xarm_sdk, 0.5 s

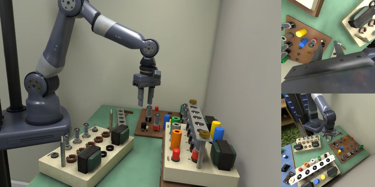R 437 -268 970, 0 0 -100, -98 -21 0, 39. Base. Camera 33 -991 1255, 44 85 -29, 89 -44 7
arm.set_servo_cartesian([437.1, -268.3, 970.0, 179.8, 0.0, -78.2])
arm.set_gripper_position(302)
base.move(0.0, 0.0, 0.0)

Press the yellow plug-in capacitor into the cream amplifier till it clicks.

arm.set_servo_cartesian([550.1, -291.3, 935.2, 180.1, -0.1, -90.7])
base.move(0.2, 0.2, 0.0)
